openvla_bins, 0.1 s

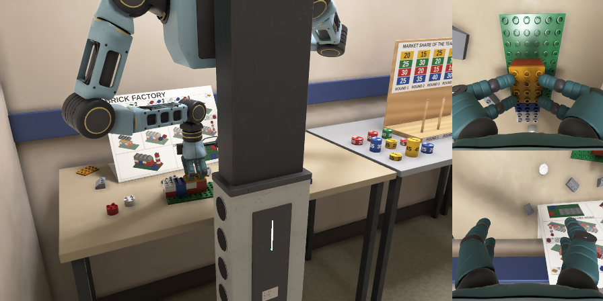R 56 -207 1284, 1 94 35, -91 16 -38, 112, tips 19 -66 131, 19 66 131, -19 66 131, -19 -66 131. L -98 91 1101, 2 93 36, 29 34 -90, 29, tips 19 21 108, 19 -24 108, -19 -23 108, -19 22 107. Base. Camera 510, -2 -94 -35

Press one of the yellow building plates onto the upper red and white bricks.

128 128 129 128 128 128 255 128 128 128 128 128 128 128 128 128 128 128 128 128 126 128 128 128 128 70 128 130 127 128 127 128 128 127 128 128 129 128 128 128 128
